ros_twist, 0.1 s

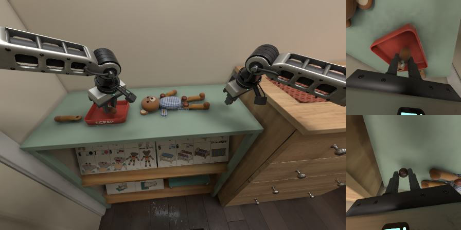R 541 -282 53, 40 -5 -92, -35 92 -20, 25. L 536 210 47, 25 32 -91, -78 63 1, 24. Base. Camera 123 -7 371, 73 -6 -68, -8 -100 0

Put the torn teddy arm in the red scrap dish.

right_twist: {linear: {x: 0.000, y: 0.000, z: 0.000}, angular: {x: 0.00, y: 0.00, z: 0.00}}
right_gripper: {position: 0.019}
left_twist: {linear: {x: 0.007, y: -0.002, z: -0.057}, angular: {x: -0.08, y: -0.05, z: -0.08}}
left_gripper: {position: 0.014}
cmd_vel: {linear: {x: 0.000, y: 0.000}, angular: {z: 0.00}}
